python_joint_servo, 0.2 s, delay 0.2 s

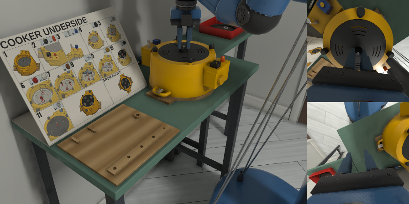R joints 18 -18 130 0 -111 5, 300 -285 184, 0 0 -100, 38 93 0, 38. L joints -38 13 90 0 -103 154, 420 -55 147, 0 0 -100, -90 -44 0, 19. Torso joints 785. Base. Camera 88 840 520, 38 -75 -54, -89 -45 0
right.servo_j([0.306, -0.320, 2.266, 0.001, -1.944, 0.080])
right.gripper.move(0.038)
left.servo_j([-0.672, 0.224, 1.573, 0.002, -1.795, 2.695])
left.gripper.move(0.019)
torso.move(0.785)
base.move(0.000, 0.000, 0.000)

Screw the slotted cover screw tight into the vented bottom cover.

left.servo_j([-0.672, 0.223, 1.572, 0.002, -1.795, 2.893])
left.gripper.move(0.000)
